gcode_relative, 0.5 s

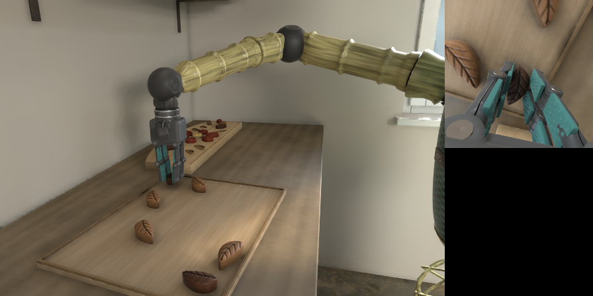R 819 -8 45, 0 0 -100, 100 -5 0, 25. Base. Camera 465 766 362, 25 -92 -29, -97 -26 -2

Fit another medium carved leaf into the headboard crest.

G91 G1 X3.4 Y-24.2 Z35.9 A0.1 B-0.1 C-6.7 S15.3
